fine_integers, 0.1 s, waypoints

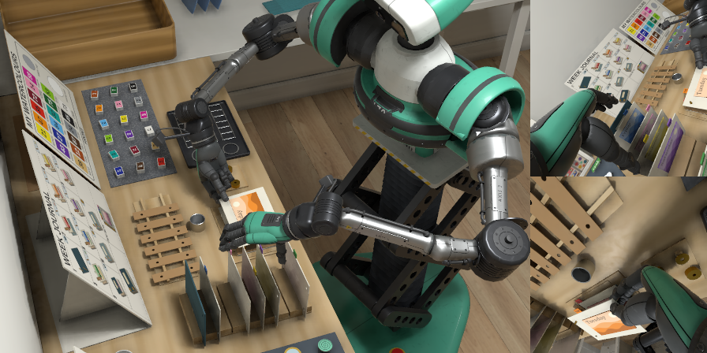R 421 -188 50, 9 96 -28, -9 -27 -96, 0, tips 15 41 124, 23 53 125, 6 53 125, -10 43 56, -22 42 51. L 539 90 206, 12 -19 -98, -56 80 -22, 96, tips 15 12 123, 21 -106 124, 4 -106 125, -13 -107 122, -28 -104 102. Base. Camera 1242 1022 1553, -44 -56 -70, -79 61 1
42101,-18816,5023,-18475,1428,-185,0,1542,4070,12377,2331,5332,12542,615,5274,12547,-1043,4262,5593,-2196,4177,5109,53893,8957,20630,-9290,29241,-3321,9600,1510,1202,12308,2107,-10568,12422,400,-10622,12529,-1251,-10689,12155,-2812,-10439,10221,0,0,0

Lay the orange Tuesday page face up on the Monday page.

42073,-18769,4935,-18887,1551,-56,105,1522,3858,12396,2340,5599,12555,628,5518,12574,-970,4217,5639,-2129,4099,5170,54001,9013,20638,-9291,29242,-3327,9600,1510,1202,12308,2107,-10568,12423,400,-10622,12529,-1251,-10689,12155,-2812,-10439,10221,7,1,4
